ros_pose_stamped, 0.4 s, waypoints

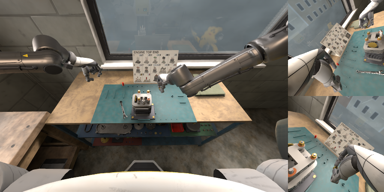R 580 -108 204, 3 5 -100, 97 23 4, 0, tips 18 39 123, 19 63 124, 7 48 68, -11 46 60. L 581 287 297, 0 0 -100, -81 58 0, 13, tips 16 -30 123, 18 -72 124, 7 -47 80, -11 -44 71. Base. Head 0 50. Camera 133 1 668, 64 0 -77, 0 -100 0
right_pose: {position: {x: 0.5800, y: -0.1076, z: 0.2042}, orientation: {x: -0.619, y: -0.784, z: -0.030, w: 0.005}}
right_gripper: {position: 0.0000}
right_thumb: {thumb_x: 0.0177, thumb_y: 0.0390, thumb_z: 0.1225}
right_index: {index_x: 0.0190, index_y: 0.0626, index_z: 0.1243}
right_middle: {middle_x: 0.0069, middle_y: 0.0478, middle_z: 0.0684}
right_ring: {ring_x: -0.0107, ring_y: 0.0456, ring_z: 0.0601}
left_pose: {position: {x: 0.5809, y: 0.2868, z: 0.2966}, orientation: {x: 0.457, y: -0.889, z: 0.000, w: 0.002}}
left_gripper: {position: 0.0135}
left_thumb: {thumb_x: 0.0162, thumb_y: -0.0296, thumb_z: 0.1226}
left_index: {index_x: 0.0179, index_y: -0.0717, index_z: 0.1240}
left_middle: {middle_x: 0.0071, middle_y: -0.0468, middle_z: 0.0796}
left_ring: {ring_x: -0.0109, ring_y: -0.0436, ring_z: 0.0712}
base: {forward: 0.0000, left: 0.0000, turn_left: 0.000}
head: {pan: -0.002, tilt: 0.873}

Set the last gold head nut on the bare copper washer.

right_pose: {position: {x: 0.5086, y: -0.0415, z: 0.2354}, orientation: {x: -0.435, y: -0.900, z: -0.026, w: 0.017}}
right_thumb: {thumb_x: 0.0187, thumb_y: 0.0498, thumb_z: 0.1190}
right_index: {index_x: 0.0208, index_y: 0.0518, index_z: 0.1194}
right_middle: {middle_x: 0.0069, middle_y: 0.0478, middle_z: 0.0683}
right_ring: {ring_x: -0.0106, ring_y: 0.0456, ring_z: 0.0600}
left_pose: {position: {x: 0.5809, y: 0.2869, z: 0.2967}, orientation: {x: 0.458, y: -0.889, z: -0.001, w: 0.002}}
left_gripper: {position: 0.0129}
left_thumb: {thumb_x: 0.0163, thumb_y: -0.0295, thumb_z: 0.1226}
left_index: {index_x: 0.0179, index_y: -0.0715, index_z: 0.1239}
left_middle: {middle_x: 0.0071, middle_y: -0.0468, middle_z: 0.0797}
base: {forward: 0.0000, left: 0.0002, turn_left: 0.000}
